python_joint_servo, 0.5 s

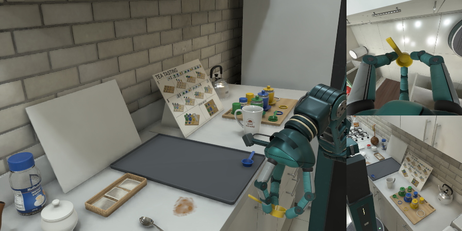R joints 12 26 113 -16 -81 -158, 585 -138 138, 35 -7 -93, -74 59 -33, 33, tips 0 -25 152, 21 12 152, -21 12 152. Torso joints 722. Base. Camera 1145 -42 539, -81 -48 -34, -50 87 -5
arm.servo_j([0.212, 0.455, 1.971, -0.271, -1.411, -2.755])
arm.gripper.move(0.033)
arm.move_thumb(0.000, -0.025, 0.152)
arm.move_index(0.021, 0.012, 0.152)
arm.move_middle(-0.021, 0.012, 0.152)
torso.move(0.722)
base.move(0.000, 0.000, 0.000)

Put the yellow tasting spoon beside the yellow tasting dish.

arm.servo_j([0.211, 0.457, 1.963, -0.272, -1.408, -2.754])
arm.gripper.move(0.018)
arm.move_thumb(0.000, -0.016, 0.148)
arm.move_index(0.012, 0.006, 0.148)
arm.move_middle(-0.013, 0.003, 0.148)
base.move(-0.142, 0.000, -0.001)
